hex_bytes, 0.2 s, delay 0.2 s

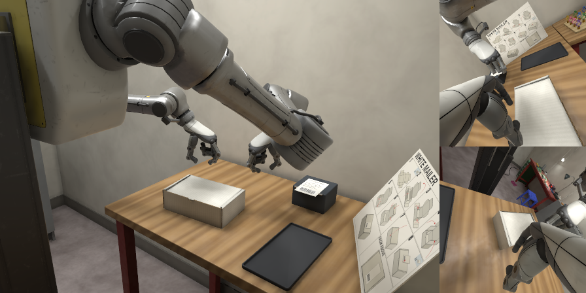R 152 469 1069, 15 97 19, -98 18 -12, 17, tips 16 27 122, 18 73 124, 7 47 80, -11 43 71. L -52 462 1110, -2 100 0, -98 -2 19, 21, tips 15 -24 122, 17 -76 123, 7 -47 80, -11 -43 71. Base. Camera 618, 0 34 94, 100 -1 0

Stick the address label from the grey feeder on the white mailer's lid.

93E71E7FE93A77F569D7D8008008008008008008008008008008008007BC7FA7DB8027EB8F7CC8800800800800800800800800800800800800800800800
